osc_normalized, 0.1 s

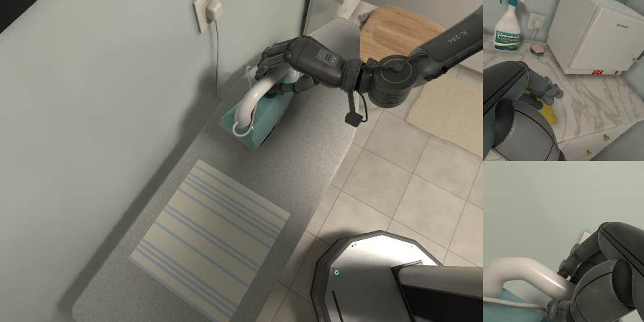R 397 -650 1049, 61 -30 -73, 50 -57 65, 20, tips 19 37 148, 25 77 149, 4 74 148, -15 72 144, -32 74 130. L 677 345 1103, 45 -68 -58, -80 -59 7, 114, tips 18 13 147, 25 -124 148, 5 -124 149, -15 -125 145, -33 -123 122. Camera 515 -291 1577, -3 -34 -94, -97 22 -4

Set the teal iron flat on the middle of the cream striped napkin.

[0.000, 0.000, 0.000, 0.000, 0.000, 0.000, 0.91, 0.000, 0.000, 0.000, 0.000, 0.000, 0.000, 0.000, 0.000, 0.000, 0.000, 0.000, 0.000, 0.000, 0.000, 0.000, 0.000, 0.000, 0.000, 0.000, 0.000, 0.000, -1.00, 0.000, 0.000, 0.000, 0.000, 0.000, 0.000, 0.000, 0.000, 0.000, 0.000, 0.000, 0.000, 0.000, 0.000, 0.000]
